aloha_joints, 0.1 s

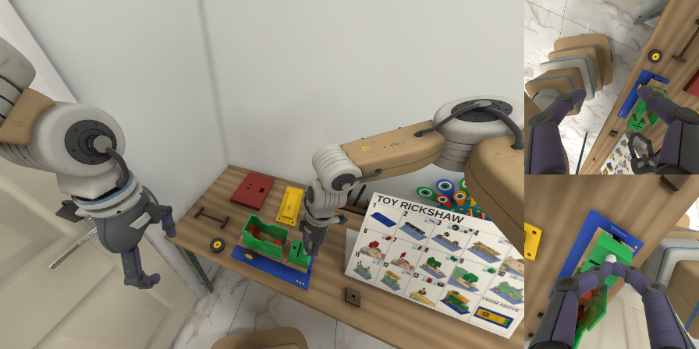R joints 100 21 -115 111 -66 1 -2, 339 -179 896, -1 0 -100, -100 0 1, 0, tips 0 -5 146, 0 6 146. L joints 131 22 -97 129 -71 33 16, 270 151 1096, 0 -1 -100, 100 -8 1, 65, tips 0 42 146, 0 -40 147. Torso joints 535. Base. Head -7 41. Camera 103 -11 1413, 75 -9 -66, -12 -99 0
[2.294, 0.384, -1.698, 2.259, -1.233, 0.583, 0.282, 0.52, 0.000, 0.042, 0.146, 0.000, -0.040, 0.147, 1.744, 0.368, -2.008, 1.933, -1.160, 0.020, -0.038, 0.00, 0.000, -0.005, 0.146, 0.000, 0.006, 0.146, 0.535, 0.000, 0.000, 0.000, -0.125, 0.715]

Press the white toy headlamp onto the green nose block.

[2.294, 0.384, -1.698, 2.259, -1.233, 0.583, 0.282, 0.52, 0.000, 0.042, 0.146, 0.000, -0.041, 0.147, 1.751, 0.369, -2.004, 1.937, -1.165, 0.027, -0.034, 0.00, 0.000, 0.012, 0.137, 0.000, -0.019, 0.132, 0.535, 0.000, 0.000, 0.000, -0.127, 0.716]
